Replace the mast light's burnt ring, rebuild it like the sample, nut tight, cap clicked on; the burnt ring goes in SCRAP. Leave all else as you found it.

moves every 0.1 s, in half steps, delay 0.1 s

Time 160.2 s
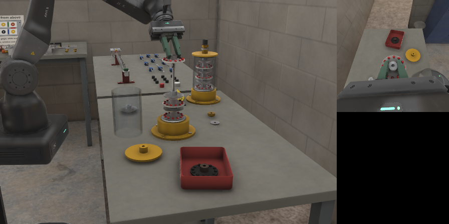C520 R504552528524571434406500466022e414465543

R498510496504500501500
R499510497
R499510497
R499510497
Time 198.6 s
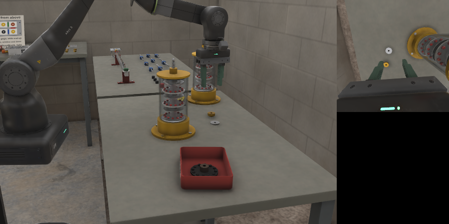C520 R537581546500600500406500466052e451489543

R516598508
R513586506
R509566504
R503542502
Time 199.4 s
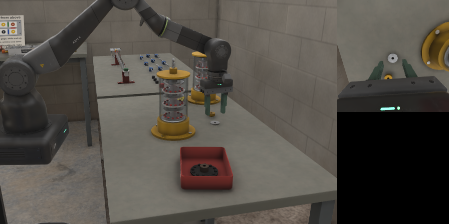C520 R542609549500600500406500466052e462503546

R500514500
R500530500
R497532501
R497526501
R498522499
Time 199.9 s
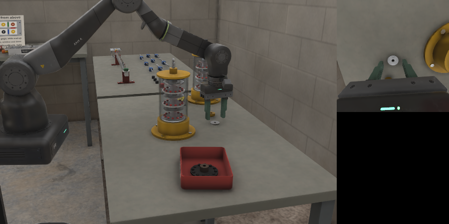C520 R542614549500600500406500466052e464505546

R498520499
R498512499
hold
hold
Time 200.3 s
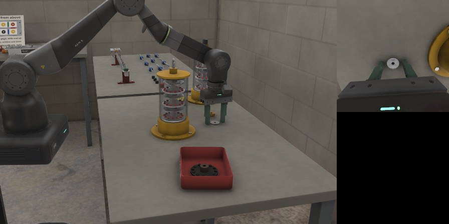C520 R542618549500600500406500466052e465507547

R498496499500500500473
hold
R498498499
hold
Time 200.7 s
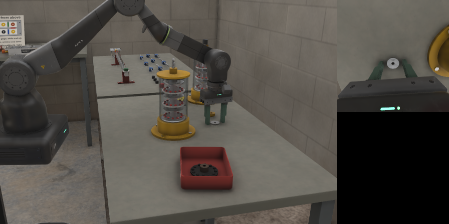C520 R542618549500600500406500466052e465507547

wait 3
R498498499500500500492
hold
hold
R498474499
R497448498
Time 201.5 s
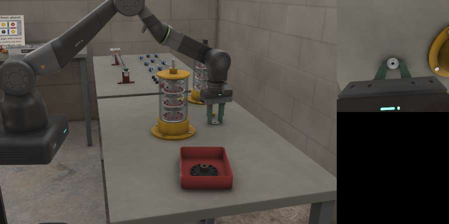C520 R542618549500600500406500466032e465507547

R492430497
R489422495
R485412493
R482402491
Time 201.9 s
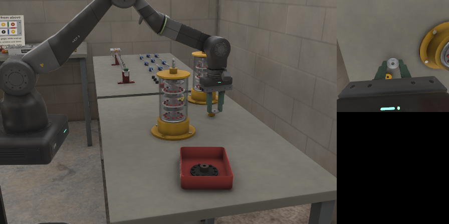C520 R541604548500600500406500466032e460500545

R480396490
R478394490
R474394488
R471394486
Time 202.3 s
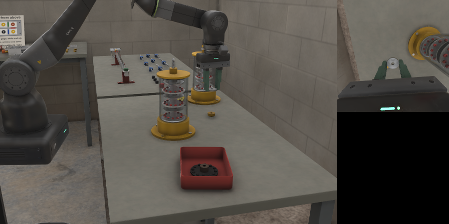C520 R537582546500600500406500466032e451489543

R466396483
R458400480
R445410474
R435422467
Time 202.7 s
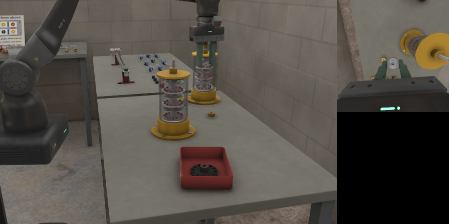C520 R531562543500600500406500466032e439479539

R422446462
R413472458
R418494461
R435510467
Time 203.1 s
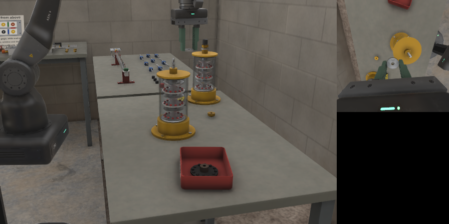C520 R513547535500600500406500466032e423468534

R456522479
R476526489
R489516495
hold
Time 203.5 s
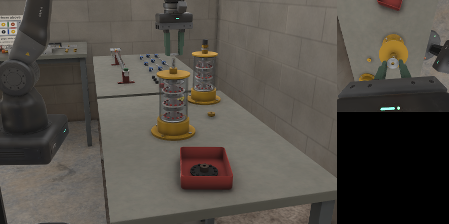C520 R503551530500600500406500466032e415464531

R497500501
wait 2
R498498499
hold
R498500499
R497504501
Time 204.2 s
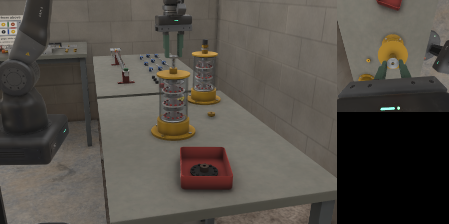C520 R503552530500600500406500466032e415464531

R497506501
R497508501
R498510499
R498510499
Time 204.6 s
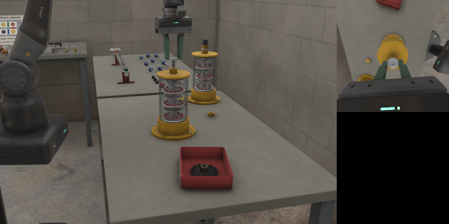C520 R503554530500600500406500466032e415464531

R498510499
R497510501
R497510501
R497508501
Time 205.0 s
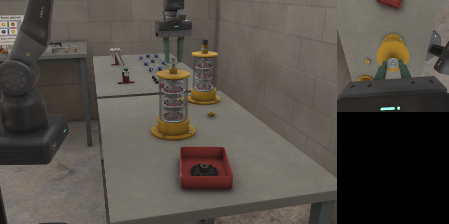C520 R503557530500600500406500466032e416465532

R498508499
R498510499
R498510499
R497510501
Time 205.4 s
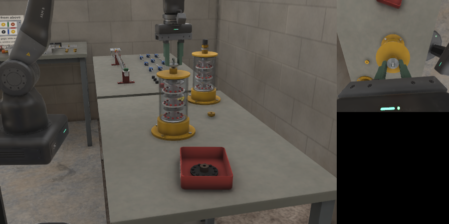C520 R503559530500600500406500466032e417465532

R497510501
hold
R498502499
hold
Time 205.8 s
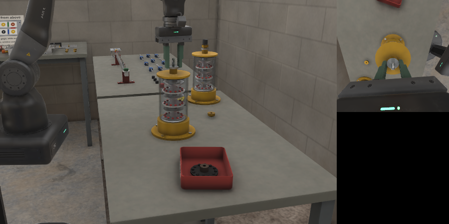C520 R503561530500600500406500466032e418465532

hold
R498500499500502500520
hold
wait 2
R497490501
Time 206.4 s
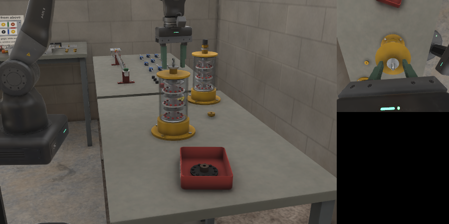C520 R503561530500600500406500467052e418466532

R497468501
R497450501
R499442502
R508446510500500500494
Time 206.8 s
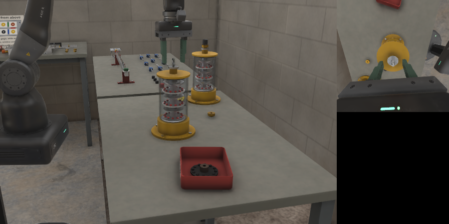C520 R503557530500600500406500467052e416465532

R526458529
R545474548
R561488564
R569504571
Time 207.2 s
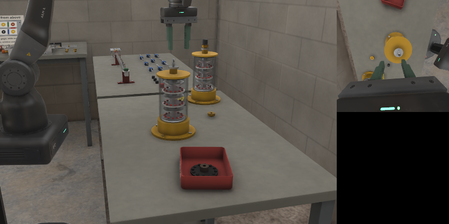C520 R509546536500600499406500467046e419466534

R567524570
R563542565
R556558558
R547572549
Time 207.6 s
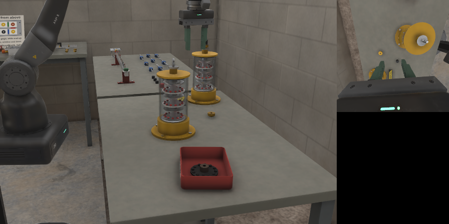C520 R524551551499600499406499467046e434475542

R538584541
R531590532
R526594526
R521596523
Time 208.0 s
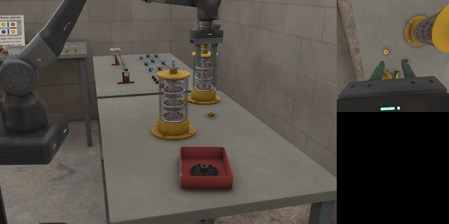C520 R534569561499600499406499467046e445485548

R517598521
R517598518
R516598515
R513588513
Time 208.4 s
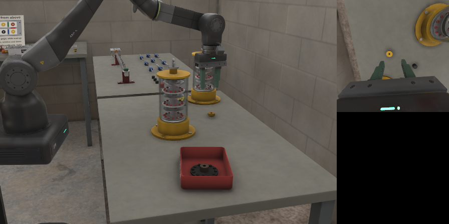C520 R538591566500600499406499467046e454496553

R508568510
R504542505
R502518501
hold
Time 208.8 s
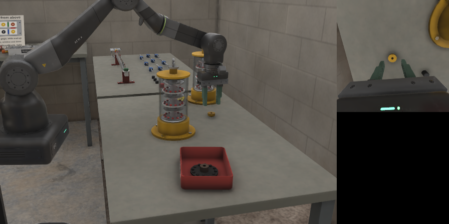C520 R541606568500600499406499467046e460504556

hold
hold
hold
R498512499
R498528499
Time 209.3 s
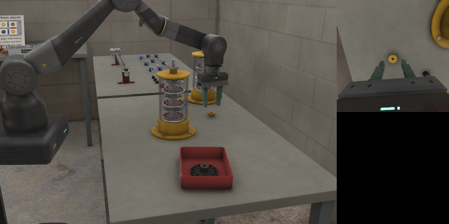C520 R541608569500600499406500467046e460505556

R498532499
R498526499
R498522499
R498520499
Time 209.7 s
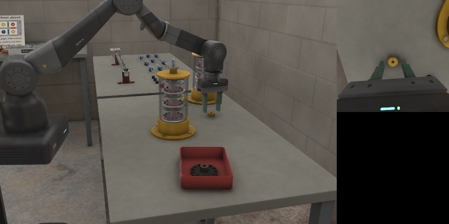C520 R541614569500600499406500467046e462508557

R498512499
hold
hold
R498498499501498498472
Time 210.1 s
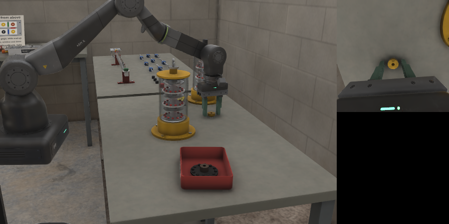C520 R541617569500600499406500467046e463509557

hold
R497498498500500500500
hold
hold
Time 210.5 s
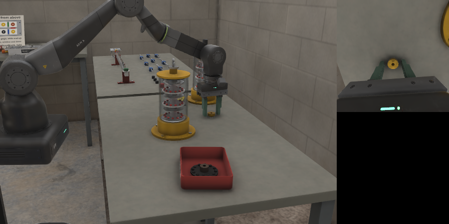C520 R541617569500600500406500466046e463509557

hold
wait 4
R498474499
R498450499
R498432499
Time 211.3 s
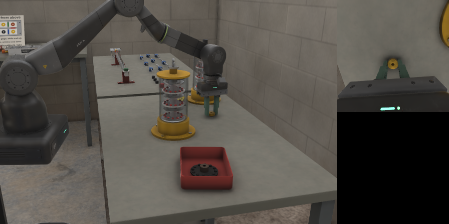C520 R541617569500600500406500466027e462508557

R499426497
R499414497
R498406499
R497398498
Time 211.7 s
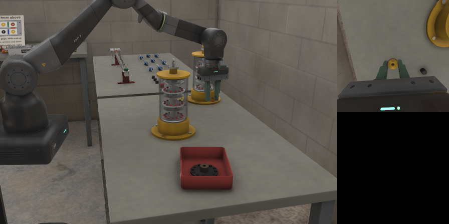C520 R541599569500600500406500466027e458501555

R494398494
R483400482
R469406470
R456416457
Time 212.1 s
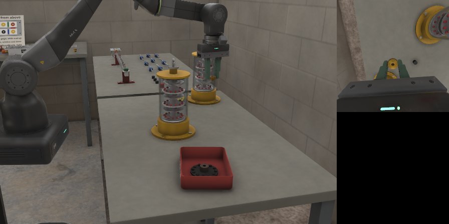C520 R540577567500600500406500466027e451492552

R448426447
R441436440
R437444435
R434450433
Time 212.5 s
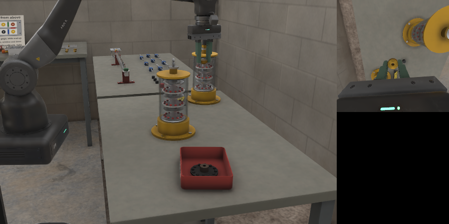C520 R529561556501600500406500466027e439479545

R432456432
R433460430
R432466432
R439478439
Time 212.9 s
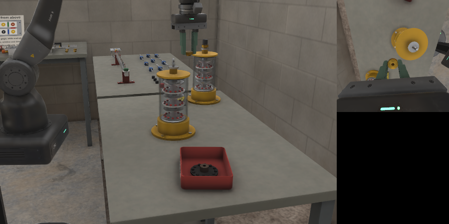C520 R514551541501600500406501466027e424469536

R451490451
R467506469
R480518482
R493514493
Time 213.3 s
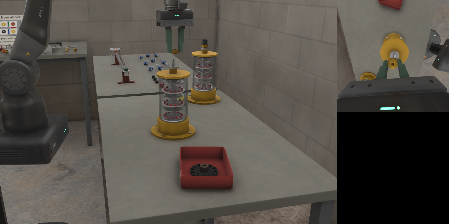C520 R504549531500600500406500466027e415464531

R497504498
hold
hold
hold
